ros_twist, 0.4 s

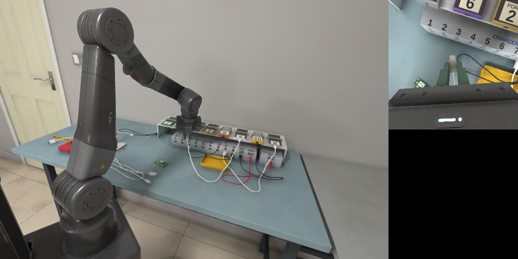R 531 154 109, 21 33 -92, 84 -55 0, 15. Base. Camera 44 -508 505, 57 72 -40, 80 -60 5

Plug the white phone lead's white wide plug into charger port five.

twist: {linear: {x: 0.099, y: -0.091, z: -0.117}, angular: {x: -0.01, y: -0.01, z: -0.81}}
gripper: {position: 0.000}
cmd_vel: {linear: {x: 0.000, y: 0.000}, angular: {z: 0.000}}
